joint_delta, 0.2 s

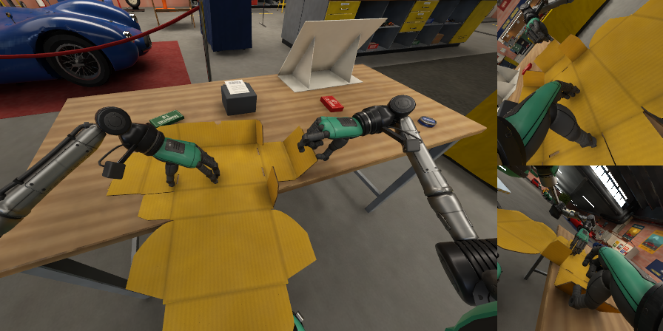R joints 37 42 -4 90 112 -95 -70, 490 -230 855, 0 52 -85, 0 85 52, 28, tips 17 19 106, 15 80 110, 6 43 74, -10 40 66, -21 39 59. L joints 57 40 -44 104 84 -79 -44, 487 80 795, 2 -2 -100, 0 100 -2, 96, tips 15 10 123, 21 -105 124, 4 -106 125, -13 -107 122, -28 -104 102. Torso joints 156. Base. Head -9 35. Camera 187 -13 1192, 64 -12 -76, -15 -99 4

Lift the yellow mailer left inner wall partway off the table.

R507489499500510503510502t498498502m500501500r500500500l500500500 L506490481487480491506500t501503499m498491500 T499
